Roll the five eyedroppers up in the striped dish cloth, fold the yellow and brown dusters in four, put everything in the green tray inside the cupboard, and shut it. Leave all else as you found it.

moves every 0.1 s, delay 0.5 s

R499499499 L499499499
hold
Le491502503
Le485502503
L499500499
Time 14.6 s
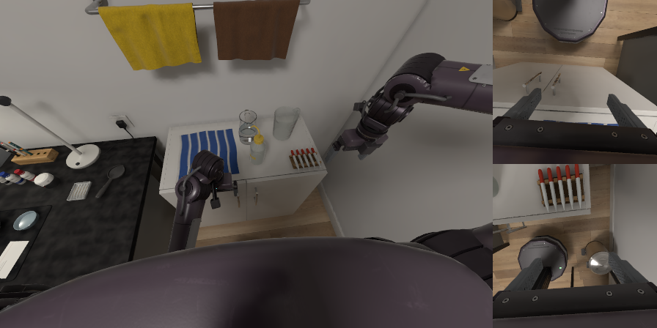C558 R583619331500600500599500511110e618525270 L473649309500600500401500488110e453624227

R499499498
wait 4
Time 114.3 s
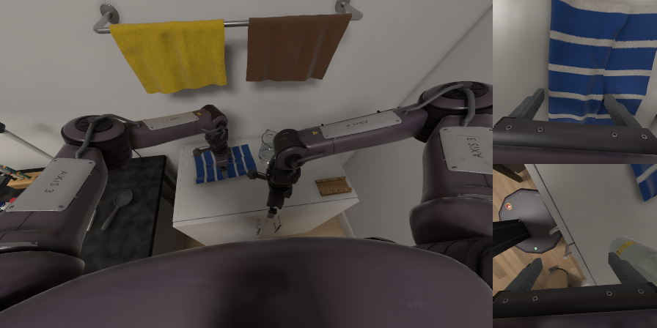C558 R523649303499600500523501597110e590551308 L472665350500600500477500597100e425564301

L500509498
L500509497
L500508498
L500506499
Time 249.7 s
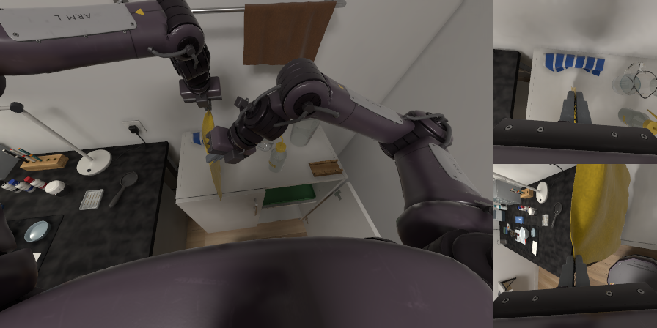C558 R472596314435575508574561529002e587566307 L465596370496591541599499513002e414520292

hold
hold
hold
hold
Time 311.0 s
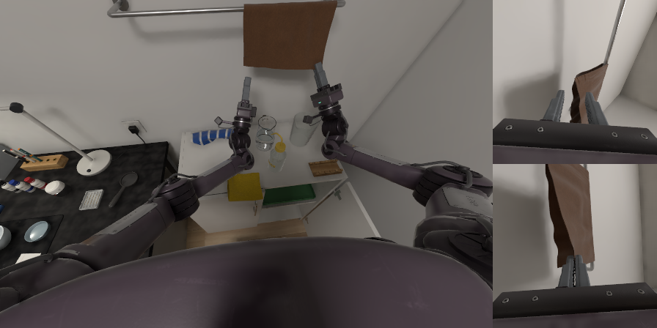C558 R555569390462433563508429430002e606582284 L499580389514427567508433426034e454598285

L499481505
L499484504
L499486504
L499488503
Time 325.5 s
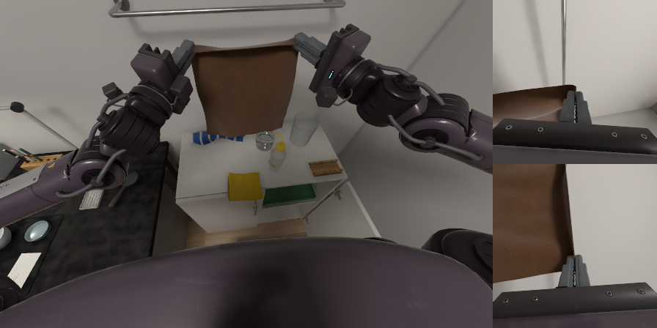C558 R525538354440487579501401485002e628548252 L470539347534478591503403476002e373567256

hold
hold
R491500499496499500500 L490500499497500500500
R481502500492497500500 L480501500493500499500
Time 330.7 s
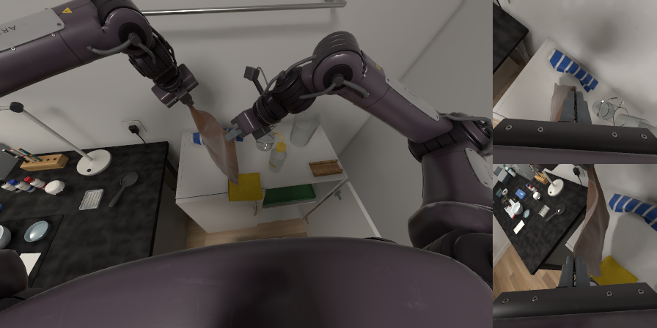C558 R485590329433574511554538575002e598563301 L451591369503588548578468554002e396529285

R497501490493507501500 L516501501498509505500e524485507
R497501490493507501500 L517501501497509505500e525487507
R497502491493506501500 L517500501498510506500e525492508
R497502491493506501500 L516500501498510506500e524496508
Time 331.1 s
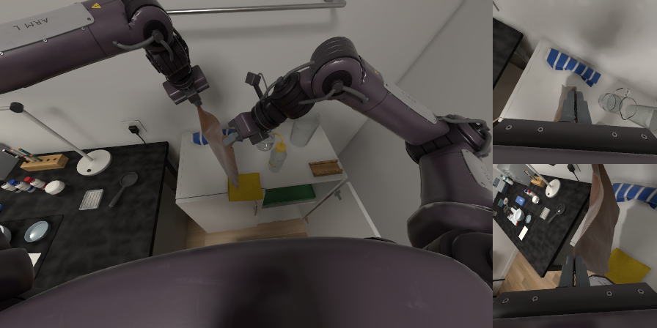C558 R484591325433574510560547565002e597564301 L458592371501590544588478543002e403527290

R497501491494506501500 L515500501498509505500
R497501492494505500500 L514500500498508505500
R498501493495504500500 L511500499499506504500
R498500494497503501500 L508499499499504503500
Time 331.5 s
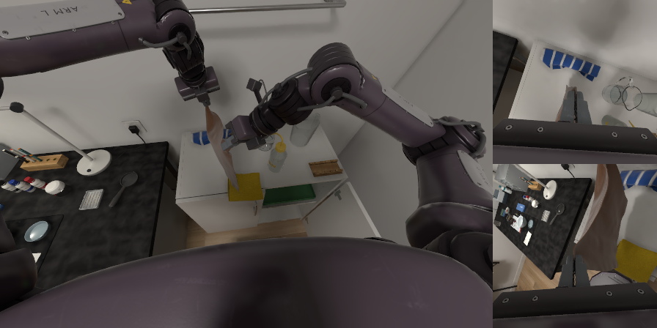C558 R483591322433574509566554553002e597566302 L465593372499592540595487530002e413521292

L504499499
L501499499500501500500
hold
hold
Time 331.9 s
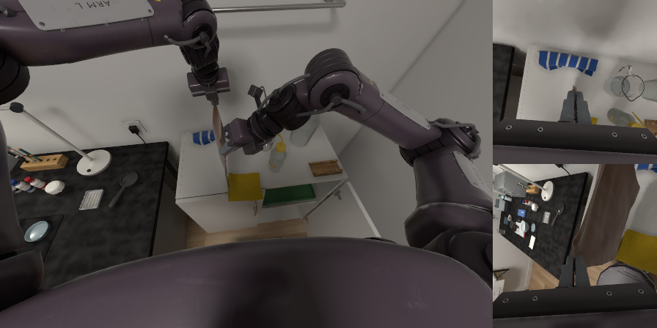C558 R482592318433574507569559542002e596567302 L472593373497593538599497517002e422519295

hold
hold
R500500499
hold
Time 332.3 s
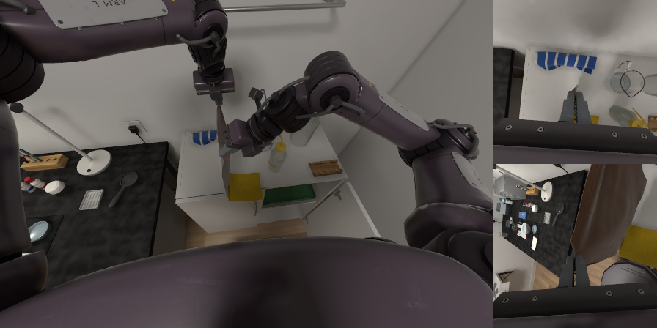C558 R481593317432573507570561538002e595567302 L474593373496593537599499513002e425519296

R500500498
hold
hold
hold
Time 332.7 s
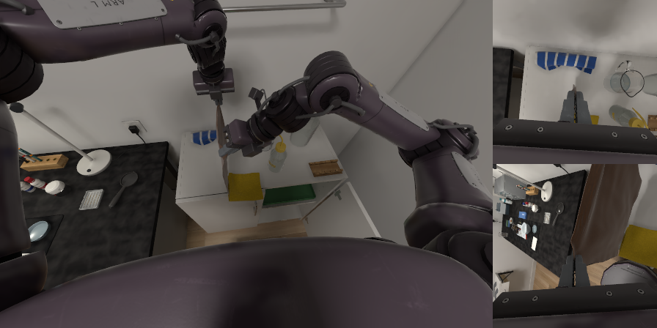C558 R481593317432573507570561538002e596567302 L474593373496593537599499513002e425519296

hold
hold
hold
hold
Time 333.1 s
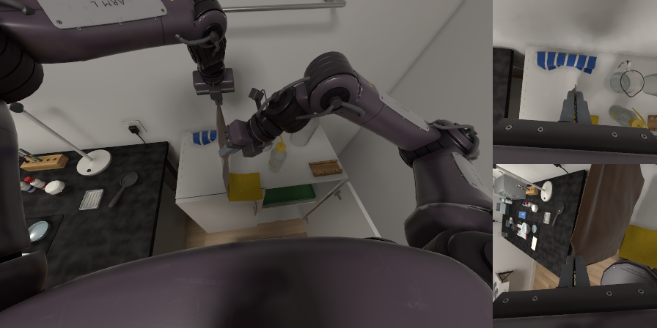C558 R481593317432573507570561538002e596567301 L474593373496593537599499513002e425519296

hold
hold
hold
hold
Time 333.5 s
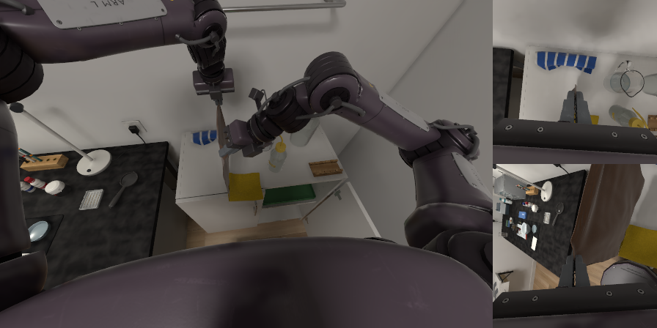C558 R481593317432573507570561538002e596567301 L474593373496593537599499513002e425519296

hold
hold
hold
hold
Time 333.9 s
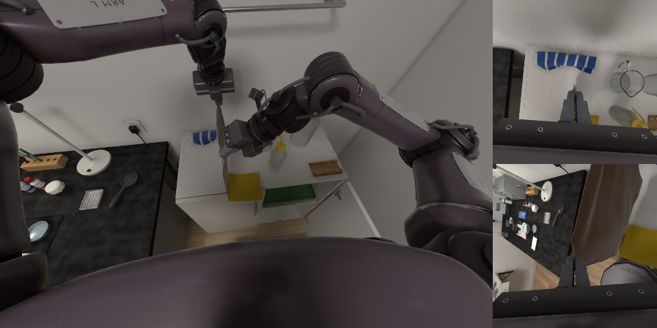C558 R481593317432573507570561538002e596567301 L474593373496593537599499513002e425519296

hold
R493505497499501499500 L492505498500500501500
R486510496499502499500 L486510497
R481511496499502499500 L482512497500500501500
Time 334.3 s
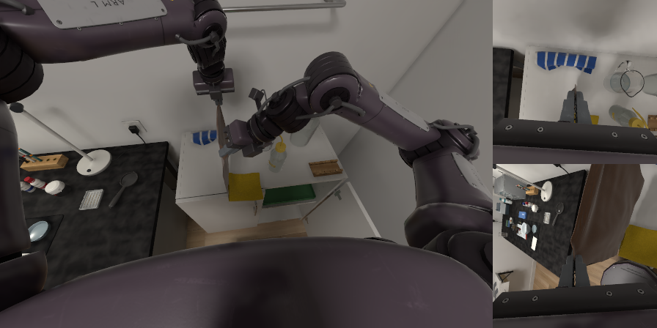C558 R481593317432573507570561538002e596567301 L474593373496593537599499513002e425519296

R480511496498502499500 L479511497
R480510495498502499500e483502509 L479509496500500501500
R480508495498503499500 L479507495
R480506495498503499500 L480507495500500501500
R479507496498503499500 L479508496
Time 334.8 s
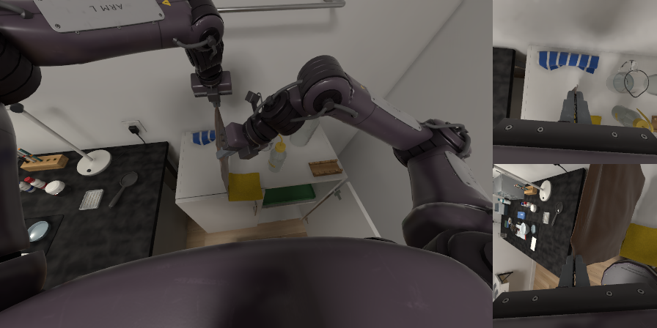C558 R478595317433574508571560537002e593569303 L471595373495593536599500513002e422520296

R479508496498503499500 L479508497500500502500
R479508496498503499500 L478509497499500502500
R479509496498503499500 L479509496498500502500
R479511496499503499500 L479510496498500501500
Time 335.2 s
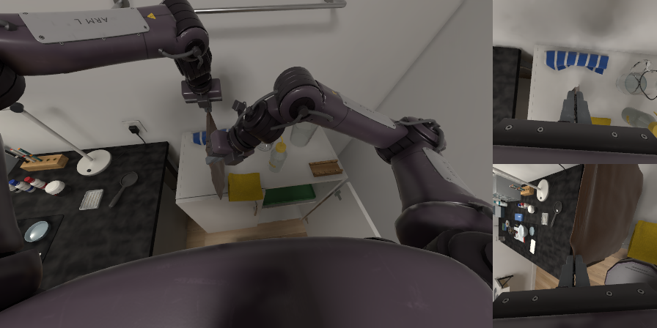C558 R470600315435575508573560532002e585570307 L463600371494593536599501513002e416521294

R480513496499503498500 L480513496498500501500
R481514496499503498500 L480515496498500502500
R482515496499503499500 L481515496498500502500
R482516496500504499500 L482515496497500502500e499505501
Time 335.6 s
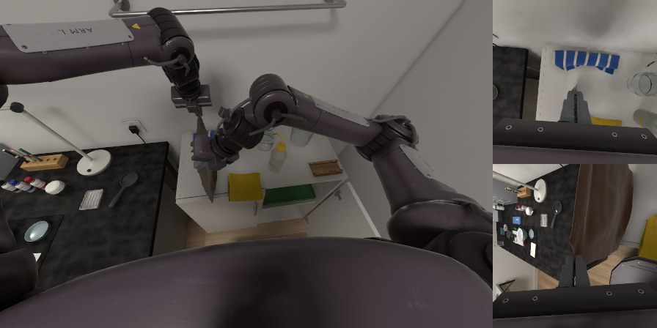C558 R461604314436577508575560527002e575572311 L454604370492593535599503513002e411523292

R482517497500504499500 L482516497497500502500
R482517497500504498500 L482517497497500502500
R483517497500504498500 L482518496497500503500
R483517496500503498500 L482517497497500503500
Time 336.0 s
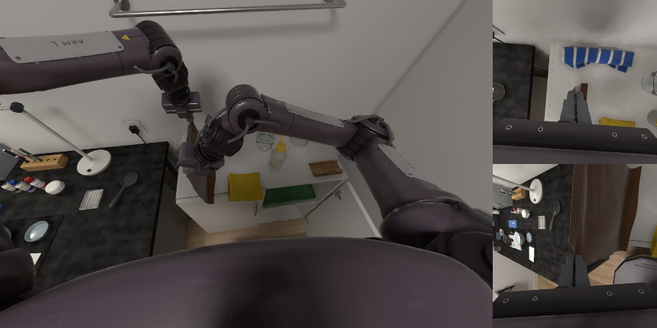C558 R451611313439579510578558522002e563574312 L443611369490594532599506513002e406526291

R484516496500503499500 L484516497497500502500
R486515497501503499500 L486515497497499501500
R487515497500503498500e483514492 L487515496498499501500
R488514497500502498500e483519489 L487514496498500502500
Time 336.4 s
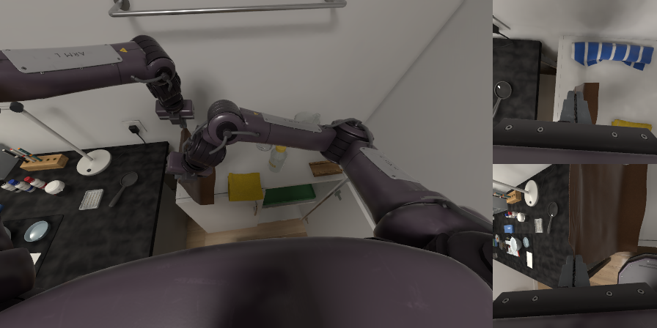C558 R443617312441580512581557518002e556576312 L436617368488595527599509513002e404528291

R490512497500502499500e486515490 L489511497498500501500
R492509497500502499500e490510493 L493509498498500501500
Re494505496 L496504498
R500500499
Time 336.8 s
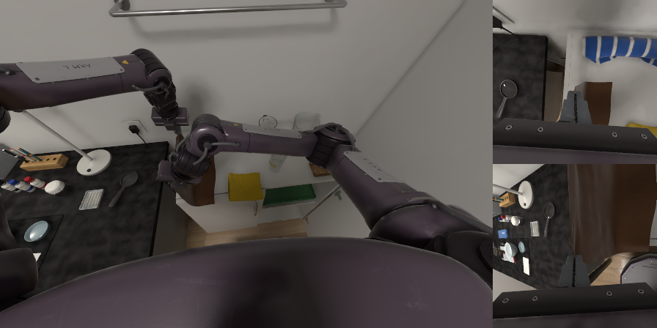C558 R436625311444581516583554514002e548579311 L428625367485596523598512513002e404531291

hold
hold
hold
hold
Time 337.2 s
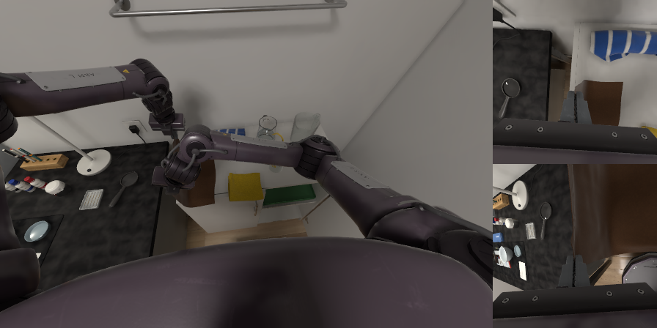C558 R431631310447583517585552511002e541586307 L423631367484597519598514513002e404534292

R502499499 L502499500
L502498500500500500500
R503499500
hold
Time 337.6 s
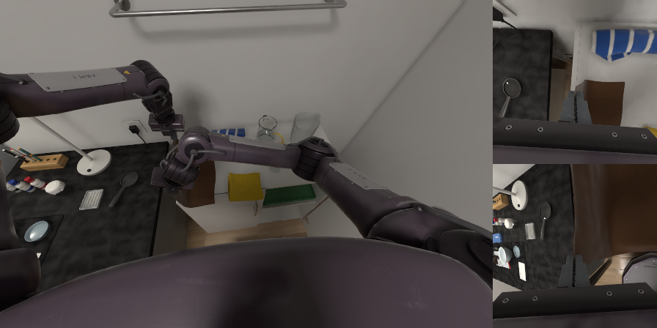C558 R430631310447583517585552511002e541586306 L423631366483597519598515513002e404534292

R501499499
hold
hold
hold
